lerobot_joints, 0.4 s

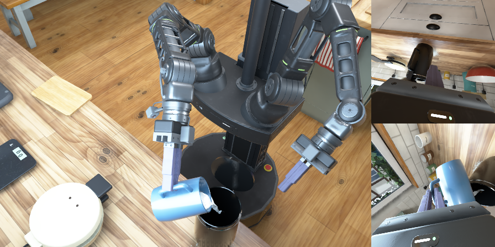R joints -23 47 36 60 -58 44 -42, 660 233 1226, 66 51 -55, -64 1 -77, 11. L joints 44 -29 -4 132 43 45 -91, 398 407 1088, 75 -13 -64, 18 98 0, 0. Torso joints 536. Camera 918 515 1900, -48 -43 -77, -68 74 0
{"right_j1.pos": -23.0, "right_j2.pos": 46.6, "right_j3.pos": 36.4, "right_j4.pos": 59.8, "right_j5.pos": -58.5, "right_j6.pos": 43.7, "right_j7.pos": -41.7, "right_grip.pos": 10, "left_j1.pos": 44.3, "left_j2.pos": -28.9, "left_j3.pos": -4.3, "left_j4.pos": 131.9, "left_j5.pos": 42.5, "left_j6.pos": 44.6, "left_j7.pos": -90.7, "left_grip.pos": 0, "t1.pos": 535.9}

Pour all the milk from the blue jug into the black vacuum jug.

{"right_j1.pos": -26.7, "right_j2.pos": 46.2, "right_j3.pos": 34.0, "right_j4.pos": 60.0, "right_j5.pos": -62.5, "right_j6.pos": 44.6, "right_j7.pos": -41.9, "right_grip.pos": 0, "left_j1.pos": 44.3, "left_j2.pos": -28.9, "left_j3.pos": -4.4, "left_j4.pos": 132.0, "left_j5.pos": 42.6, "left_j6.pos": 44.6, "left_j7.pos": -90.7, "left_grip.pos": 0, "t1.pos": 536.1}
